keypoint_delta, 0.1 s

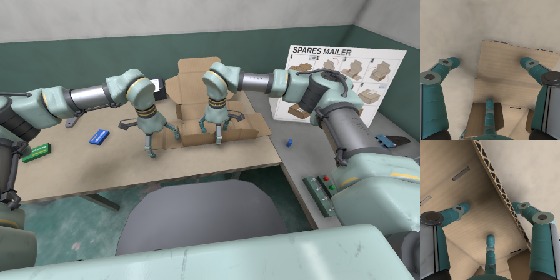R 26 465 399, 0 100 -4, -79 -2 -62, 81, tips 0 -49 146, 41 24 147, -43 26 145. L -200 460 355, 0 100 0, -75 0 66, 117, tips 0 67 147, 58 -34 147, -56 -33 147. Base. Head -6 52. Camera 482, 0 79 62, 100 0 0

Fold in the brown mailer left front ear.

R501513503498501490505499494t500501500i500500501m501497501 L537500514496500504503501499i500500500m498501499 B500500500
